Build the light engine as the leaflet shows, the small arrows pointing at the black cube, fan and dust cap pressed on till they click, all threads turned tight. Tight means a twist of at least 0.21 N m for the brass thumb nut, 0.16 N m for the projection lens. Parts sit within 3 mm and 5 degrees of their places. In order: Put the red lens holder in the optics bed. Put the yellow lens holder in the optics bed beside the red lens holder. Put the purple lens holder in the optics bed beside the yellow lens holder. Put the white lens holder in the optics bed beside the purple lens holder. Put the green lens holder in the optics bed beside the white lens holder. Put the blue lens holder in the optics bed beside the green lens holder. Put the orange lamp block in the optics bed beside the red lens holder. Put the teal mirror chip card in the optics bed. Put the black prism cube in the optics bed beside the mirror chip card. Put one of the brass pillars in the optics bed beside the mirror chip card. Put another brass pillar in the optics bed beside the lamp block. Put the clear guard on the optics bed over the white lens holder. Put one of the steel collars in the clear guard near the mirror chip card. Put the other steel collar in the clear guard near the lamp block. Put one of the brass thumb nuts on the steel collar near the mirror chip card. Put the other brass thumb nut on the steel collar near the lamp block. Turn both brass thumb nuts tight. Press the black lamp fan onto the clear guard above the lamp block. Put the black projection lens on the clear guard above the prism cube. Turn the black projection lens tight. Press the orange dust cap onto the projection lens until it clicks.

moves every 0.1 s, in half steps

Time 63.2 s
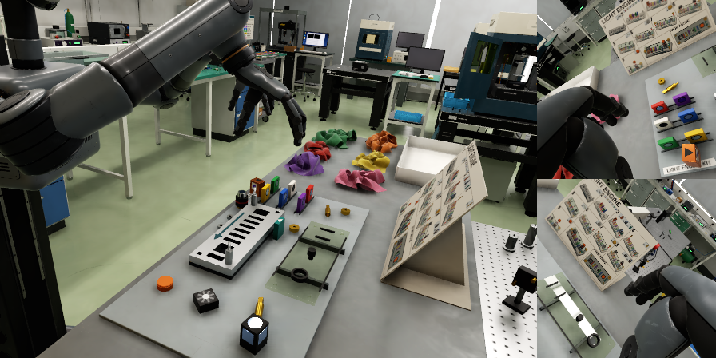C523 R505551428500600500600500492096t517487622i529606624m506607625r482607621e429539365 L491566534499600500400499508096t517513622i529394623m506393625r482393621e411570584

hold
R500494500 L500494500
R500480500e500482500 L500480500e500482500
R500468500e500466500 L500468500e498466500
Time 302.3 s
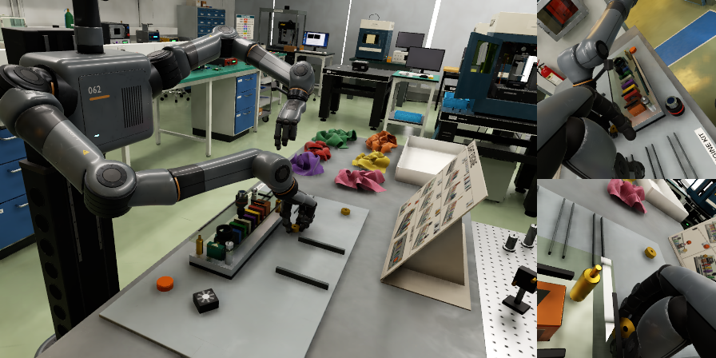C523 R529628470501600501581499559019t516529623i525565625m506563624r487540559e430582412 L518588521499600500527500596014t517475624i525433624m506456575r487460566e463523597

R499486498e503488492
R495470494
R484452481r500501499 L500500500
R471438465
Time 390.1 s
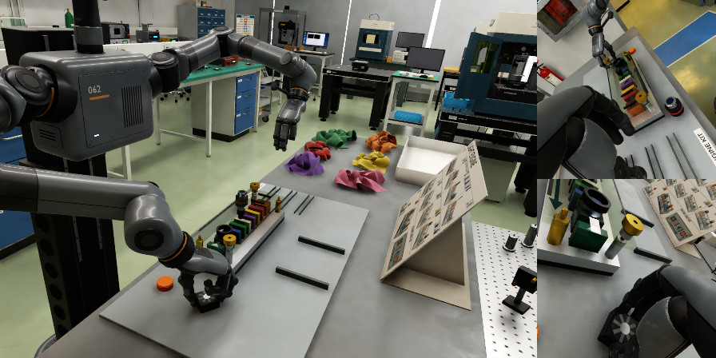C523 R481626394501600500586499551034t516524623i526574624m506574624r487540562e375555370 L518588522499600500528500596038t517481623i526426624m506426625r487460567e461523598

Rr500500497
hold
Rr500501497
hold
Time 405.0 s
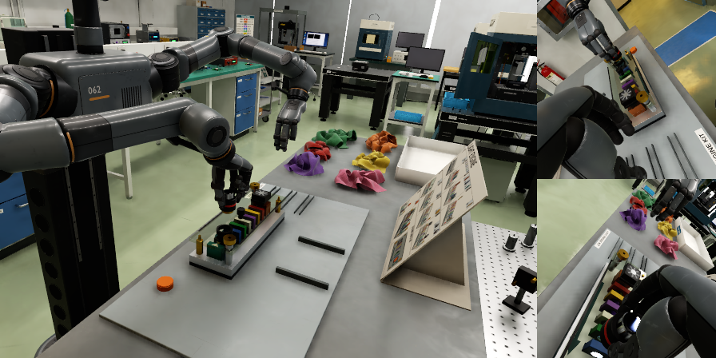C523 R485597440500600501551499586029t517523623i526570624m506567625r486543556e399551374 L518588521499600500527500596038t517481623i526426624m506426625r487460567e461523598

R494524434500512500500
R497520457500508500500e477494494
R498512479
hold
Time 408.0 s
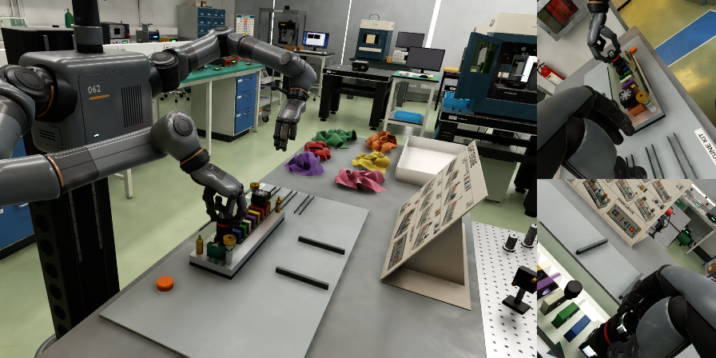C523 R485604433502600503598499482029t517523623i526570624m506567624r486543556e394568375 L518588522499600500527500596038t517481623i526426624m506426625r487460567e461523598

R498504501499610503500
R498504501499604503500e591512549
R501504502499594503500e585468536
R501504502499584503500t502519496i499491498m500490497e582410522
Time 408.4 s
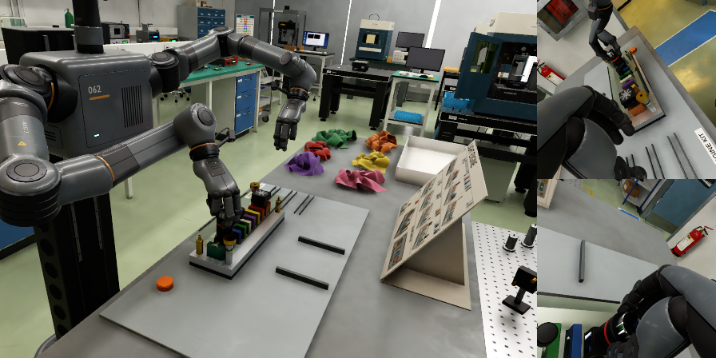C523 R485604433503600502551501414029t517523623i526570624m506567624r486543556e412569384 L518588522499600500527500596038t517481623i526426624m506426625r487460567e461523598

R500504500499576503500t501507499i500497499m500497499e571386516
R499504498498564501500t500499500i500501500m500501500e552404519
R499502498500538500500i500502500e527448513
R499502498501514502500t501499500i500502500m500502500
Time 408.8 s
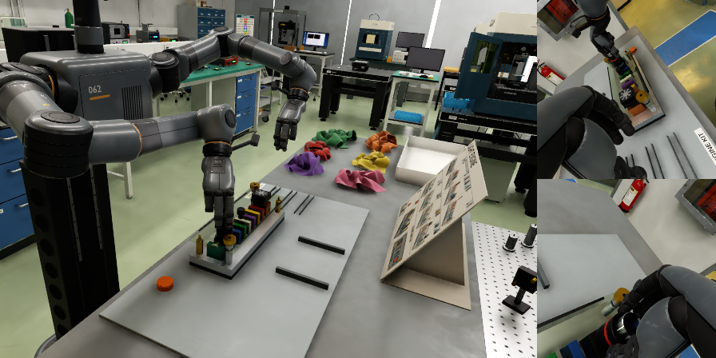C523 R485604433503600500511500401032t516521624i526571624m506568625r486543556e423551388 L518588522499600500527500596038t517481623i526426624m506426625r487460567e461523598

Rt501498500i500503500m500502500
Rt501495500i501506500m500507500r500499502
Rt500494500m500508500r500499505
Rt500496500i500503500r500499505
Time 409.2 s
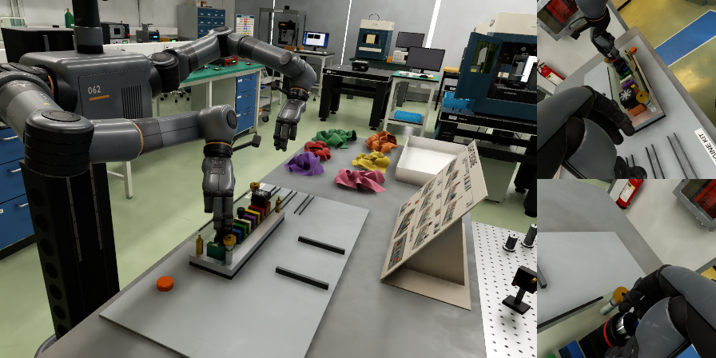C523 R484604433502600501508501400040t517517624i526576624m506573625r486543557e423551388 L518588521499600500527500596038t517481623i526426624m506426625r487460567e461523598

Rt500499500r500499505
R500500500t500501500r500499505
Rr500499504
Rr500499503
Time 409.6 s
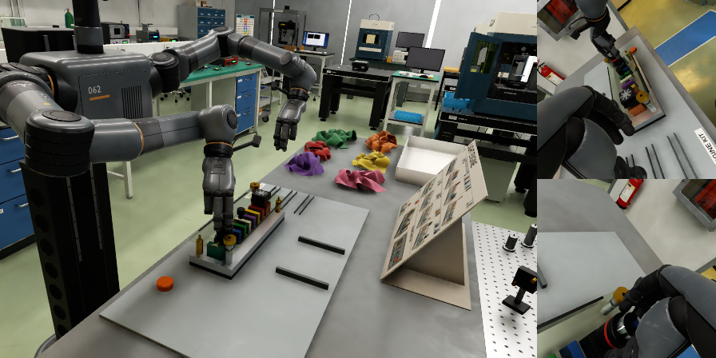C523 R485604433502600501508501400045t517515624i526577624m506577625r487541565e423551388 L518588521499600500527500596038t517481623i526426624m506426625r487460567e461523598

hold
hold
Rr500500501
R500500500500494500500
R500500500500474500500e490472489
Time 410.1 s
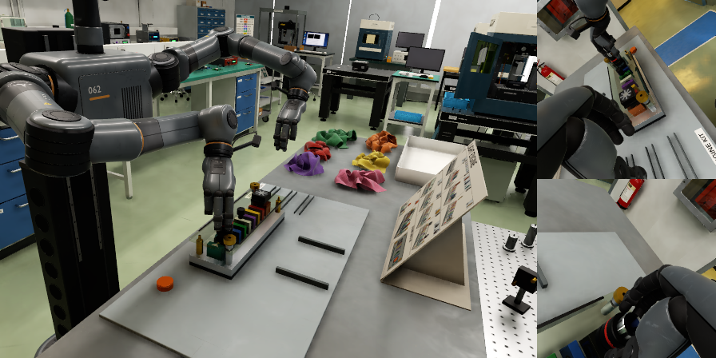C523 R485604433502600501510501400045t517516624i526577624m506577625r487540567e423551388 L518588522499600500527500596038t517481623i526426624m506426625r487460567e461523598

R500498500500450500500
R499498498500426500500
R499498498498408501500
R497498499498398501500e421474452
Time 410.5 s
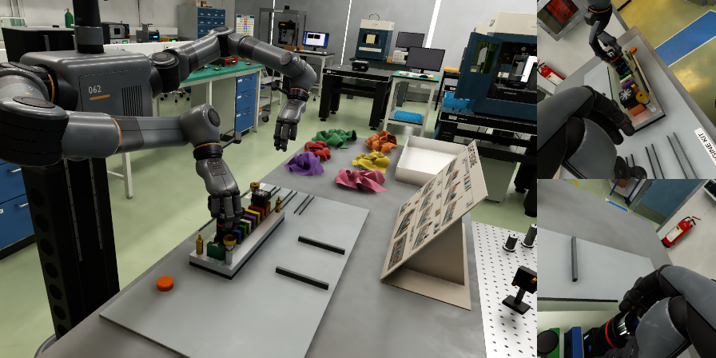C523 R485604433501600500557500418045t517516624i526577624m506577625r487540567e414544381 L518588522499600500527500596038t517481623i526426624m506426625r487460567e461523598

R498498501500396500500 Le500500500
R500498500500396500500
R500498500500398500500
R499500498503398501500
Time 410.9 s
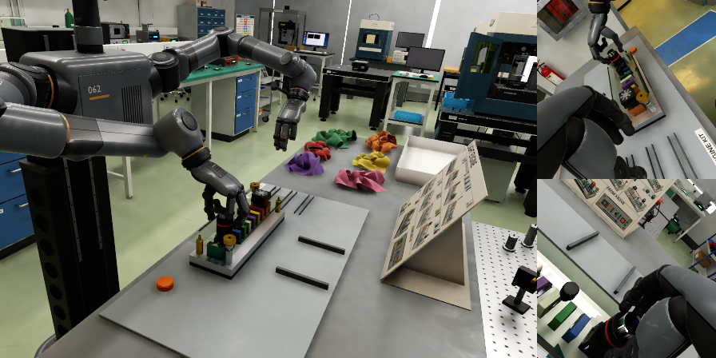C523 R485604433500600499596500472045t517516624i526577624m506577625r487540567e397539373 L518588521499600500527500596038t517481623i526426624m506426625r487460567e461523598

R499498498503400501500e451466491
R502498499502410499500
R504498498502422499500
R502498499503428501500
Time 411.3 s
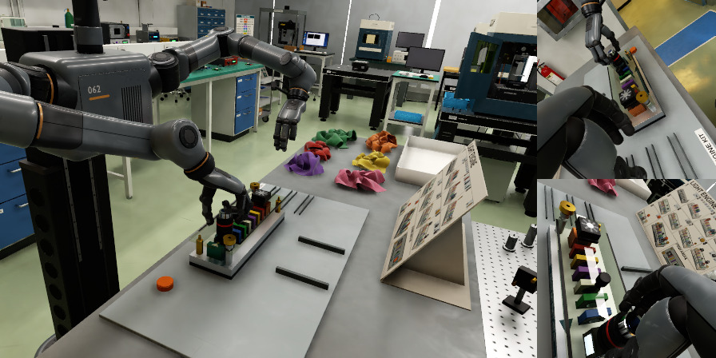C523 R484604433500600499591500540045t517516624i526577624m506577625r487540567e391532372 L518588521499600500527500596038t517481623i526426624m506426625r487460567e461523598

R502498499503430501500
R502498499502430499500e524518504
R502498499500424500500t500505500i500496500m500495500e532546502
R500500500501412502500
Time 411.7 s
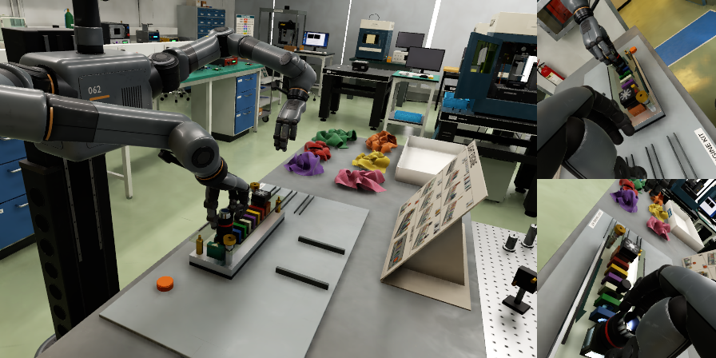C523 R485603432501600500553500585044t517516624i526577624m506577625r487540567e396535373 L518588522499600500527500596038t517481623i526426624m506426625r487460567e461523598

R501498502501412502500t500505500i500496500m500495500 L500500500
R502498504501424502500t500504500i500496500m500495500
R499500503500446500500t500504500i500496500m500495500
R498500501500472500500t500504500i500496500m500495500
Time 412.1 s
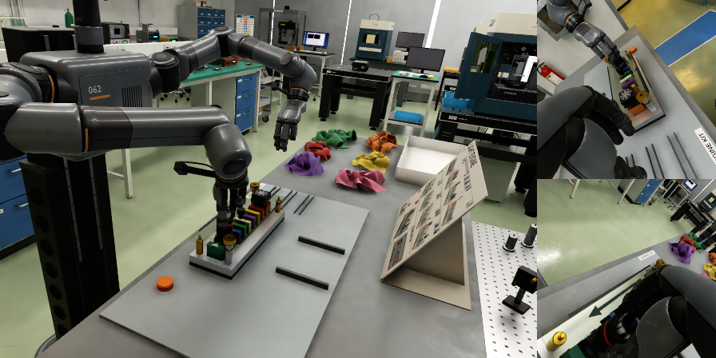C523 R485603433501600501501499600033t517521624i526572624m506570625r487540567e406542376 L518588522499600500527500596038t517481623i526426624m506426625r487460567e461523598

Rt499500500i500501500m500499500
Rt500509498i500497499m500496498r500500499
Rt501519495i499492498m500492496r500500497
Rt501521494i499490498m500490496
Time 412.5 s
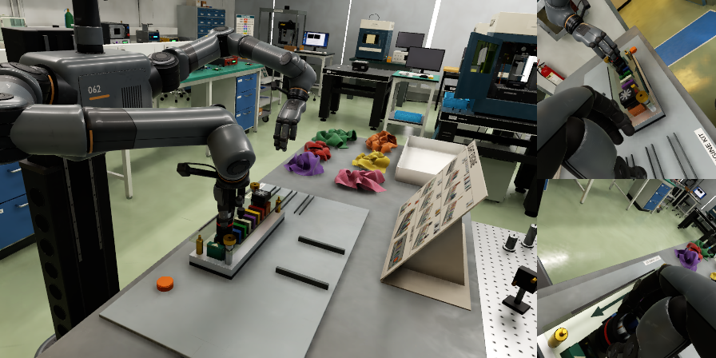C523 R485603433501600501497499600031t517523624i526571624m506569624r487540566e407543377 L518588522499600500527500596038t517481623i526426624m506426625r487460567e461523598

Rt501518496i499492499m500491497r500500497
R498500501500518500500t501518495i499491498m500490497r500500497
R498500501500542500500r500500497e469480486
R499500498498568501500t502519495r500500497
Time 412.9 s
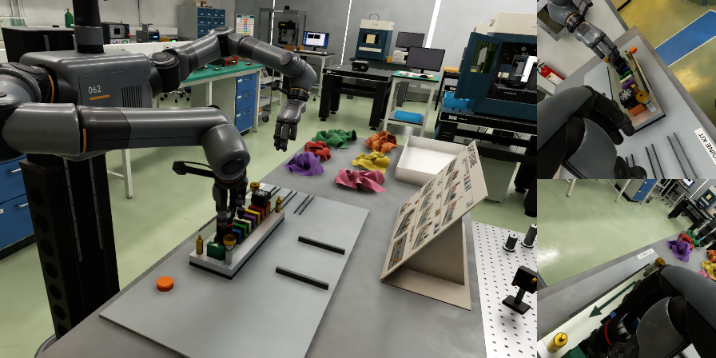C523 R485603433501600500512499599030t516523623i526570624m506569624r487540562e404541375 L518588521499600500527500596038t517481623i526426624m506426625r487460567e461523598

R499500498498586501500t503523494i499490498m500488496r500500497
R499500498500588500500t503525492i499488497m500487495e447452488
R499500498499580498500r500501497
R499500498499574498500
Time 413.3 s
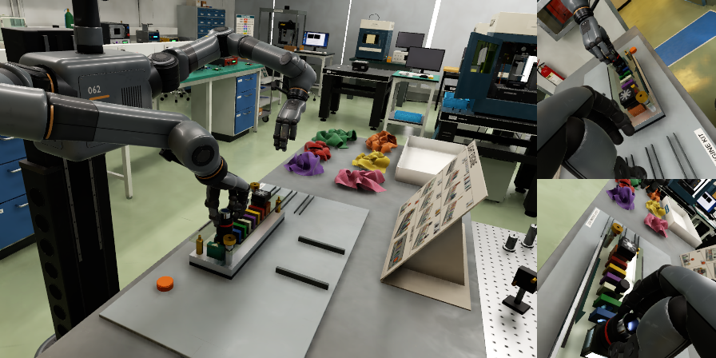C523 R485603433500600500567500574029t517524623i526570624m506569624r487541559e394532373 L518588522499600500527500596038t517481623i526426624m506426625r487460567e461523598

R499500498502572499500t503525493e479490497
R499500498502570499500r500501499
R500500500499572498500
R500500500497584499500
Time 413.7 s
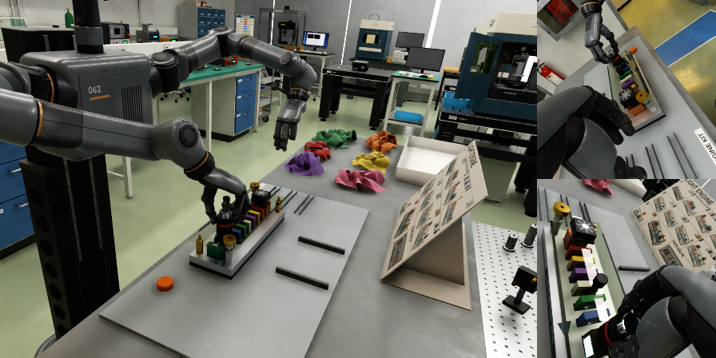C523 R485603433500600500595500531029t517524623i526570624m506569624r487542557e391533372 L518588522499600500527500596038t517481623i526426624m506426625r487460567e461523598

R500500500500594500500
R500500500500602500500e555522511
R500500500500602500500
R500500500498602501500
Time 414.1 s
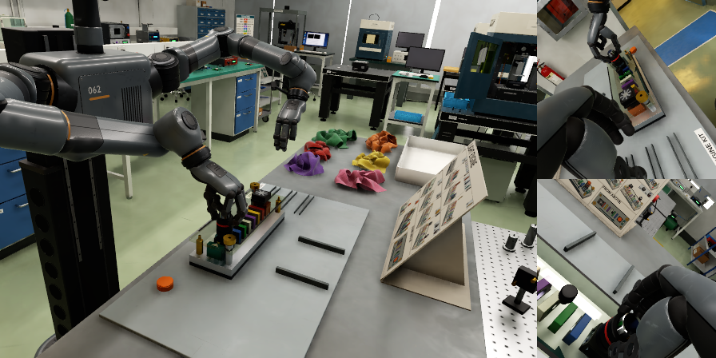C523 R485603433500600501592500460029t517524623i526570624m506569624r487542557e401539374 L518588522499600500527500596038t517481623i526426624m506426625r487460567e461523598

R500500500498602501500e590516542
R500500500498602501500
R500500500498600501500t503519495i499491498m500490497e579492552
R499500498499584503500t501507499i500497500m500497499e565476550 Le500498500
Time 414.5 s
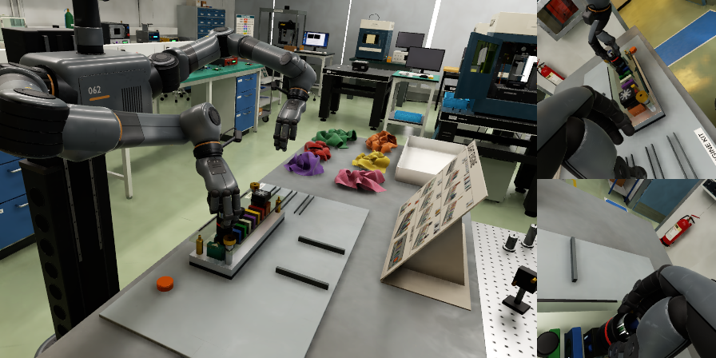C523 R485604433501600501548500412029t516524623i526570624m506569624r487542557e419541384 L518588522499600500527500596038t517481623i526426624m506426625r487460567e461524598

R499500498497562504500t500499500i500501500m500501500
R499500498499534503500t500499500i500502500
Rt500499500i500502500m500502500
Rt501499500i500503500m500502500
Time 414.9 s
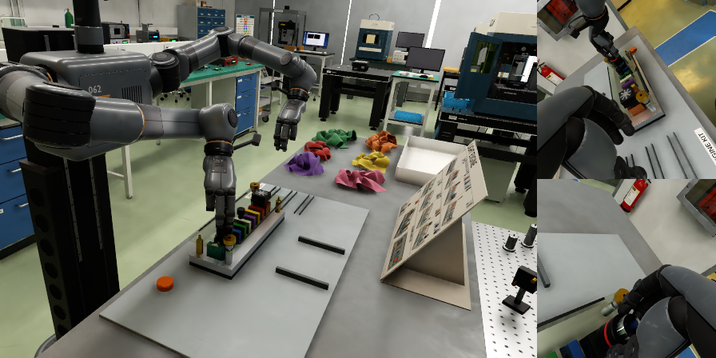C523 R485604433501600501512500401034t516520624i526572624m506570624r487542557e424540388 L518588522499600500527500596038t517481623i526426624m506426625r487460567e461523598

R498500501498496501500t501495500i501506500m500506500r500499502
R500500500498478501500t501494499m500506500r500499505
R500500500500454500500i500503500m500505500r500499505
R499500498502428499500t500498500r500499506e450478462
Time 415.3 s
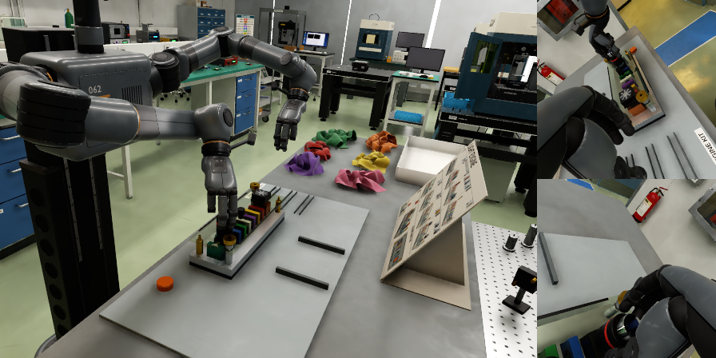C523 R485604433500600500523500403044t517516623i526577624m506576624r487541560e422539386 L518588522499600500527500596038t517481623i526426624m506426625r487460567e461523598

R499498498502408499500t500501500r500499505
R497498499500400500500
R498500501500398500500t500501500r500500502e415486455
R500500500502400499500r500500501
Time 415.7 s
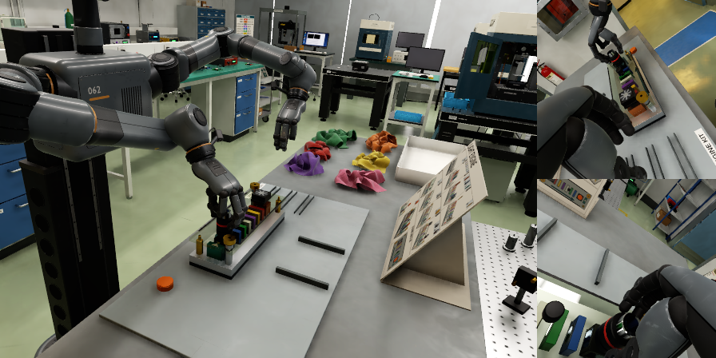C523 R485604433500600500584500446045t517516623i526577624m506577624r487540566e407535377 L518588521499600500527500596038t517481623i526426624m506426625r487460567e461523598

R500498500502398499500r500500501e420484473
R499500498502398499500
R499500498502402499500
R501500497502412499500e476466501
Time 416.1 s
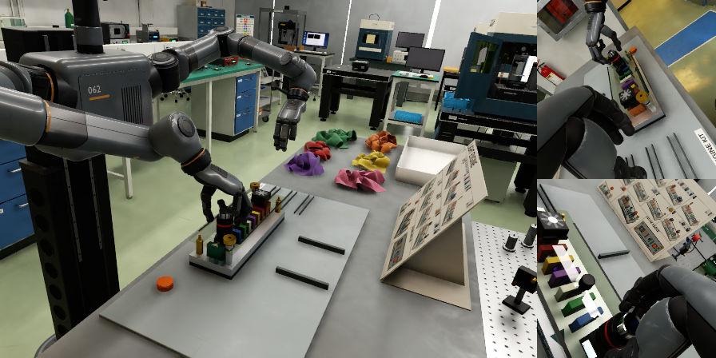C523 R484604433500600499599500517045t517516623i526577624m506577624r487540567e392531373 L518588521499600500527500596038t517481623i526426624m506426625r487460567e461523598

R502498499503424501500
R504498498503432501500
R502498499502436499500
R502498499500436500500e518520500
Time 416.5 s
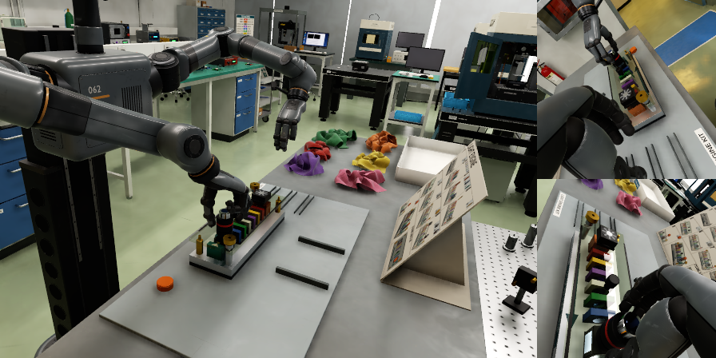C523 R485604433500600500576500564045t517516623i526577624m506577624r487540567e394524374 L518588522499600500527500596038t517481623i526426624m506426625r487460567e461523598

R500498500500434500500t500502500i500498500m500498500e521554494
R498500501501422502500t500505500i500496500m500495500
R500500500500410500500i500496500
R501500502500418500500t500504500i500496500m500495500
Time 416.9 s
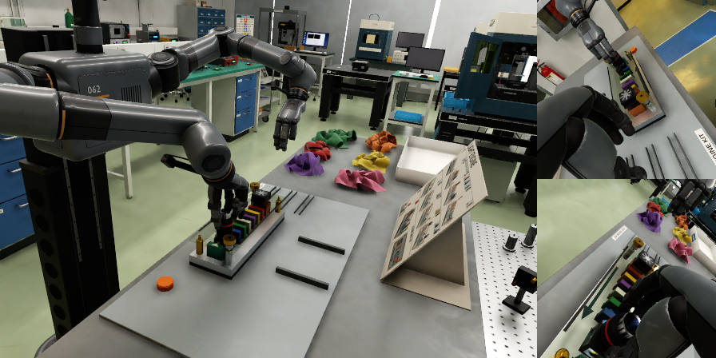C523 R485603432501600500530500596038t517519623i526574624m506573624r487540567e401535375 L518588521499600500527500596038t517481623i526426624m506426625r487460567e461523598

R501500502501434502500t500503500i500496500m500495500
R499500503501460502500t500503500i500496500m500495500
Rt500503500i500501500m500495500
R497500499498498501500t500507499i500498500m500498499r500500499
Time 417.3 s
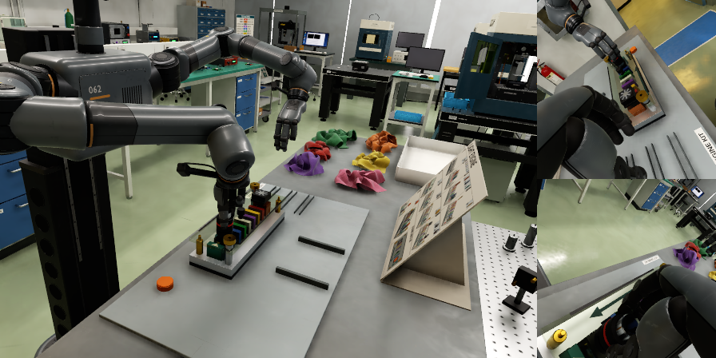C523 R485603433501600501498499600033t517521623i526571624m506569625r487540567e408539377 L518588522499600500527500596038t517481623i526426624m506426625r487460567e461523598

Rt501517496i499493498m500494497r500500497
R499500498t502524493i499488497m500490495
R499500498500518500500t502524493m500489495r500500497
R497500499500542500500t503525493i499488497m500487496r500500497
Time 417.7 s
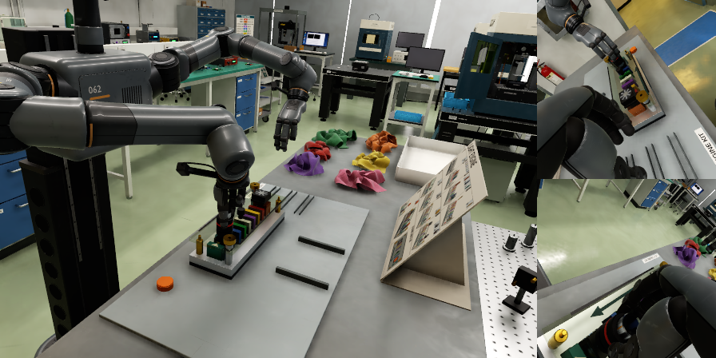C523 R485603433500600500503500600030t517524623i526571624m506569624r487540564e407539377 L518588522499600500527500596038t517481623i526426624m506426625r487460567e461523598

R497500499500566500500r500500497e451472482
R499502498498586501500t503524493r500500497
R499502498500586500500r500500497e452446493
R499500498499576498500
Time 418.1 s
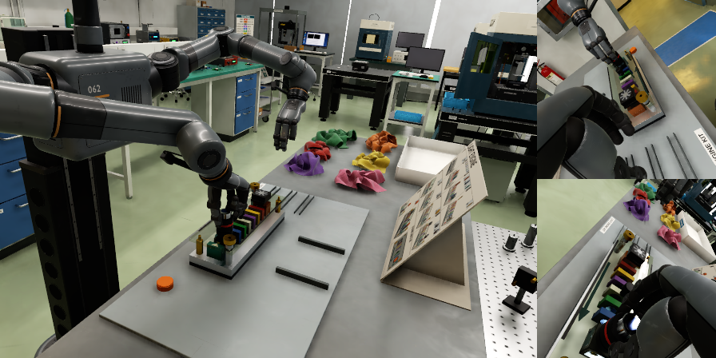C523 R485603433500600500556500583029t517524623i526571624m506569624r487540560e397531374 L518588522499600500527500596038t517481623i526426624m506426625r487460567e461523598

R499500498499570498500r500501498
R499500498502568499500e479482499
R498502501502566499500
R498502501500564500500t503524493r500501499
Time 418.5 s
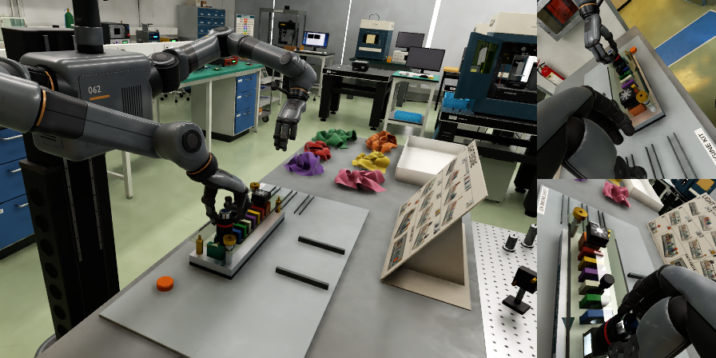C523 R485603433500600500589500546029t517524623i526571624m506569624r487541558e392527373 L518588522499600500527500596038t517481623i526426624m506426625r487460567e461523598

R500500500500574500500
R500500500500590500500
R500500500500600500500e546524508
R500500500500602500500
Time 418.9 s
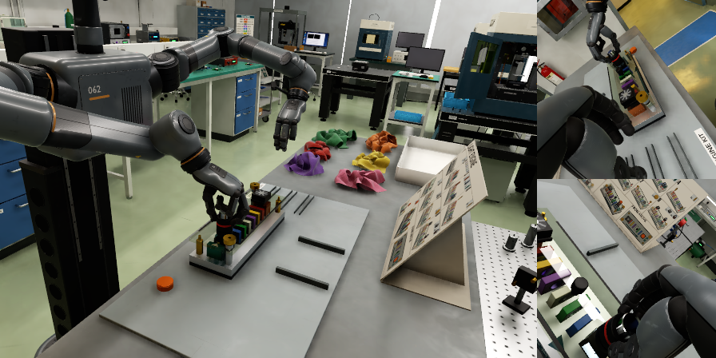C523 R485603433500600501599500485029t517524623i526571624m506569624r487542557e397533373 L518588522499600500527500596038t517481623i526426624m506426625r487460567e461523598

R500500500498602501500
R500500500498602501500e589512540
R500502500498602501500
R500500500498602501500t503523493i499488498m500488496r500501499e584516552
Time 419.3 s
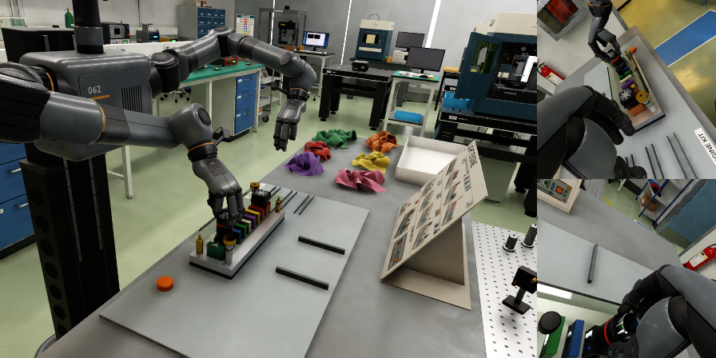C523 R485604433501600501562500421029t517523623i526570624m506568624r487542557e414536381 L518588522499600500527500596038t517481623i526426624m506426625r487460567e461523598

R500502500499590503500t501511497i500495499m500494498e570508550
R500502500499570503500t500499500i500501500m500499500r500499500
R500500500499546503500m500501500r500499501e531504527
R498502501499520503500t501499500i500502500m500502500
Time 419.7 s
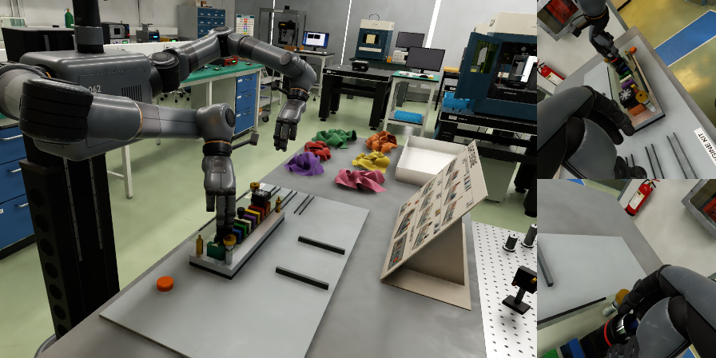C523 R485604433501600501516500401032t516521623i526571624m506569624r487542557e424538389 L518588522499600500527500596038t517481623i526426624m506426625r487460567e461523598

Rt501499500i500502500m500502500
Rt501498500i500504500m500503500
R499498498500486500500t500494500i501506500m500507500r500499504
R502498499500464500500t500495500i500504500r500499505
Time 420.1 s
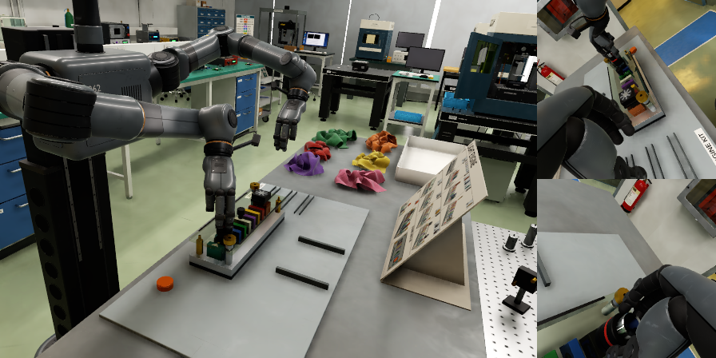C523 R485604433501600500515500401039t517519623i526576624m506573625r487541558e424537389 L518588522499600500527500596038t517481623i526426624m506426625r487460567e461523598

R500498500500436500500t500497500r500499506
R497500499500414500500r500499505e442480460
R497500499500404500500r500500504
R499498498502400499500
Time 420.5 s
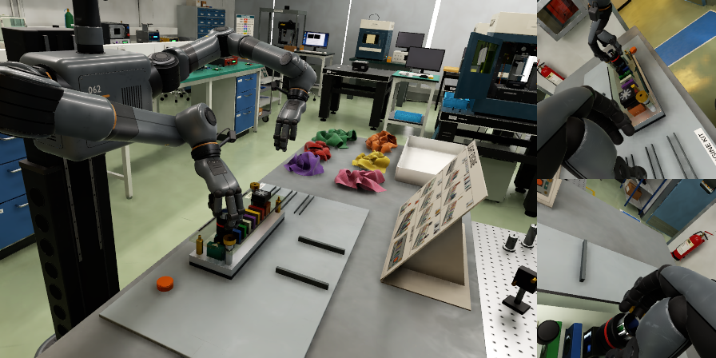C523 R485604433500600500567500425045t517516623i526578624m506578625r487540565e413534381 L518588522499600500527500596038t517481623i526426624m506426625r487460567e461523598

R499500498502398499500e410484458
R499500498502398499500r500500501
R500500500500400500500
R500500500500400500500
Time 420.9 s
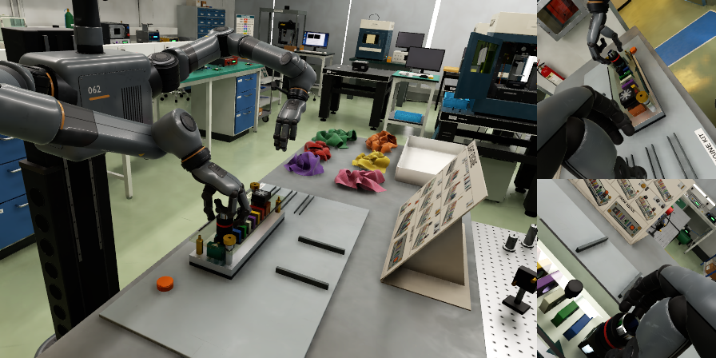C523 R485604433500600499600500491045t517516623i526578624m506578625r487540566e396531374 L518588521499600500527500596038t517481623i526426624m506426625r487460567e461523598

R499500498503408501500e465470497
R501498497504422500500
R502498499502432499500
R502498499502436499500
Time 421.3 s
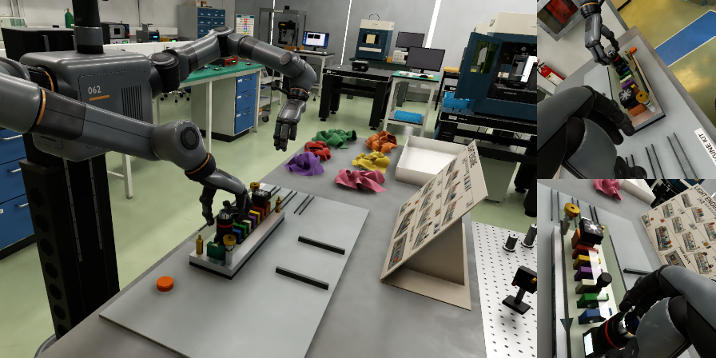C523 R485604433500600500587500549045t517516623i526578624m506578625r487540567e392525374 L518588522499600500527500596038t517481623i526426624m506426625r487460567e461523598

R502498499500438500500e519496506
R503498501500438500500e521530498
R500500500501432502500t500504500i500496500m500496500e526558494
R499500498501418502500t500505500m500495500
